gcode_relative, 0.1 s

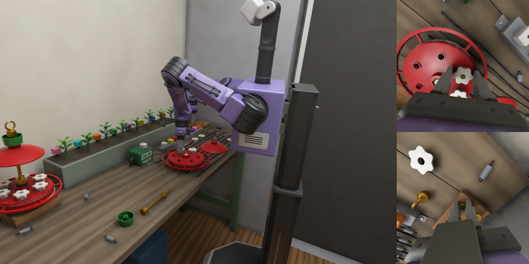R 540 -632 832, 0 0 -100, 57 -82 0, 16. L 408 -52 864, 0 0 -100, 27 -96 0, 47. Base. Camera -5 1071 1381, 26 -91 -33, -95 -30 5

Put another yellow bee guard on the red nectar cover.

T1 G91 G1 X-1.1 Y1.0 Z18.1 A0.0 B0.0 C0.0 S0.2
T2 G91 G1 X-0.1 Y1.1 Z13.5 A0.0 B0.0 C0.3 S46.7
